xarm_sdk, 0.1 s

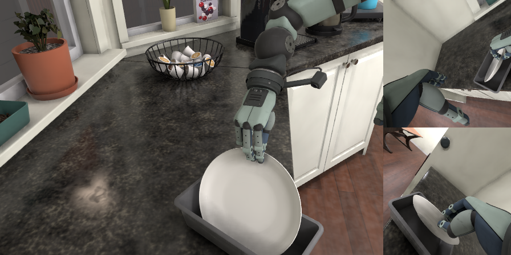R 518 -246 167, 13 18 -98, 89 40 19, 0, tips 13 31 103, 19 41 104, 5 40 104, -8 36 47. L 463 -67 328, 0 0 -100, -100 0 0, 81, tips 13 10 103, 18 -89 104, 3 -89 105, -11 -90 102. Camera 824 65 509, -42 -73 -54, -84 53 -6
right.set_servo_cartesian([517.9, -245.5, 167.3, 168.7, -5.9, 115.4])
right.set_gripper_position(0)
right.move_thumb(13.4, 30.7, 102.8)
right.move_index(19.2, 40.6, 104.1)
right.move_middle(4.9, 39.9, 103.7)
right.move_ring(-8.2, 35.7, 46.8)
left.set_servo_cartesian([463.1, -66.9, 328.3, 179.9, 0.1, -90.0])
left.set_gripper_position(850)
left.move_thumb(12.6, 10.3, 103.3)
left.move_index(17.7, -89.0, 104.3)
left.move_middle(3.4, -89.5, 105.3)
left.move_ring(-10.6, -90.1, 102.1)

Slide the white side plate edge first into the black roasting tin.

right.set_servo_cartesian([506.5, -248.7, 156.5, 168.9, -6.0, 115.3])
right.move_thumb(14.4, 60.1, 86.6)
right.move_index(14.7, 23.9, 94.0)
right.move_middle(2.9, 23.2, 91.0)
right.move_ring(-8.2, 35.8, 46.8)
left.set_servo_cartesian([464.0, -67.1, 327.9, 179.9, 0.1, -90.0])
